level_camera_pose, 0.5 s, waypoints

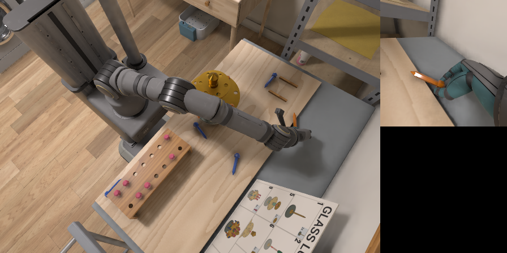R 325 789 292, 9 88 47, 98 0 -20, 7, tips 13 26 104, 13 54 105, 6 36 55. Base. Camera 804, -8 92 38, 100 8 0
R581697323509588547598500480007t500500500i500500500m500500500 B500500500

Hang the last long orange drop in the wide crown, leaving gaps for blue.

R581687323509588547598500480000t501510497i502491498m500501498
